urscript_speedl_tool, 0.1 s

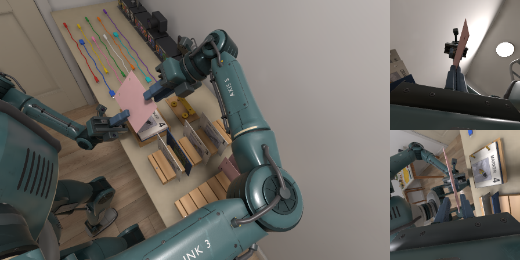R -55 404 343, -69 72 -7, 63 64 43, 26. L -133 486 335, 71 -70 6, -61 -65 -44, 0. Base. Camera 665, 12 85 52, 99 -14 0

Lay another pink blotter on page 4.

speedl(in_tool([-0.004, 0.003, -0.033, 0.00, 0.00, 0.00]), a=5) # right
rq_move(196) # right
speedl(in_tool([-0.001, -0.043, -0.020, 0.46, 0.03, -0.21]), a=5) # left
rq_move(255) # left
set_base([0.000, 0.000, 0.00])
